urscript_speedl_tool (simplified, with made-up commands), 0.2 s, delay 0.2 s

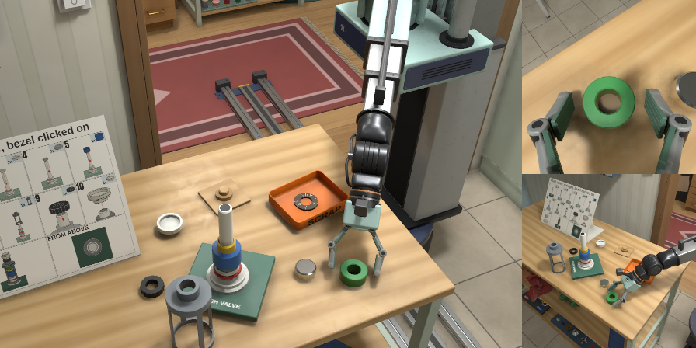R 197 999 845, -16 67 -72, -98 0 21, 78. Camera 1021, 1 66 75, 100 -1 0

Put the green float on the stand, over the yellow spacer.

speedl(in_tool([0.000, 0.000, 0.000, 0.00, 0.00, 0.00]), a=5)
rq_move(132)
